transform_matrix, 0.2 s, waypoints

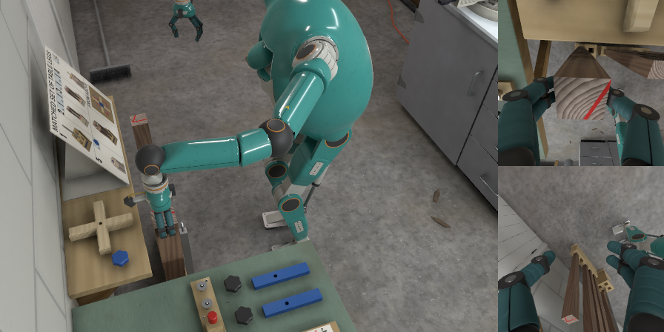R 358 -438 903, -1 0 -100, -91 42 1, 74, tips 0 -46 145, 12 45 147, -12 45 147. L 536 528 941, 0 0 -100, 10 -100 1, 53, tips 0 36 145, 12 -35 147, -12 -34 147. Base. Camera 471 1344 1966, -14 -68 -72, -98 21 -1
right matrix: -0.425 -0.905 -0.010 0.358 -0.905 0.425 0.000 -0.438 0.004 0.009 -1.000 0.903; gripper: 0.074; thumb: 0.000 -0.046 0.145; index: 0.012 0.045 0.147; middle: -0.012 0.045 0.147
left matrix: 0.995 0.098 0.004 0.536 0.098 -0.995 -0.005 0.528 0.004 0.005 -1.000 0.941; gripper: 0.053; thumb: 0.000 0.036 0.145; index: 0.012 -0.035 0.147; middle: -0.012 -0.034 0.147
base: 0.000 0.000 0.000

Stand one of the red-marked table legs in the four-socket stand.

right matrix: -0.425 -0.905 -0.009 0.357 -0.905 0.425 0.001 -0.438 0.003 0.009 -1.000 0.903; gripper: 0.075; thumb: 0.000 -0.047 0.145
left matrix: 0.995 0.098 0.005 0.534 0.098 -0.995 -0.005 0.529 0.004 0.005 -1.000 0.939; gripper: 0.039; thumb: 0.000 0.002 0.133; index: 0.012 -0.007 0.139; middle: -0.012 -0.007 0.138
